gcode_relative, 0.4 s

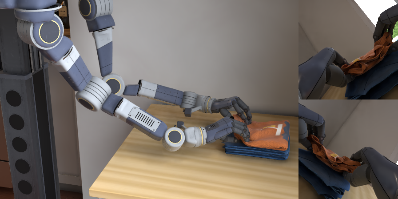R 644 32 59, 74 35 -57, 52 24 82, 6, tips 16 40 123, 20 62 125, 4 61 125, -13 57 122, -28 58 109. L 650 155 65, 78 -26 -57, -54 18 -82, 3, tips 15 -34 125, 22 -52 126, 5 -51 127, -13 -47 122, -27 -49 109. Base. Camera 700 -1314 707, -25 90 -36, 97 26 -1

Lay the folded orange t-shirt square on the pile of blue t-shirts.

T1 G91 G1 X1.0 Y1.7 Z8.9 A0.0 B0.0 C0.0 S19.3
T1 M100 (thumb) -3.6 -35.7 13.6
T1 M100 (index) 0.6 17.0 6.1
T1 M100 (middle) -1.0 10.6 3.6
T1 M100 (ring) 0.5 9.7 -0.3
T1 M100 (little) -0.1 7.9 0.0
T2 G91 G1 X1.6 Y-1.1 Z5.7 A0.0 B0.0 C0.0 S14.5
T2 M100 (thumb) -3.3 37.6 12.6
T2 M100 (index) 2.1 -33.2 7.3
T2 M100 (middle) -1.3 -25.0 3.5
T2 M100 (ring) 0.9 -12.7 0.0
T2 M100 (little) -0.5 -16.0 -0.1
